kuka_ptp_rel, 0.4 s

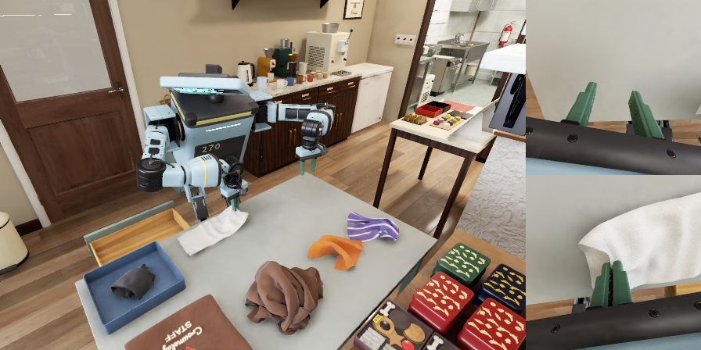R joints 110 27 -99 118 81 -82 80, 386 -68 873, -1 1 -100, 21 -98 -1, 2. L joints 114 57 -82 116 93 -97 53, 448 270 989, 0 0 -100, -10 -99 0, 44. Torso joints 424. Base. Camera 1312 -495 1649, -73 45 -51, 52 85 0

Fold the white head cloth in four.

R: PTP_REL {A1 -0.71, A2 -0.28, A3 -0.40, A4 -0.44, A5 -0.84, A6 0.37, A7 0.00}
R: GRIP(0.0)
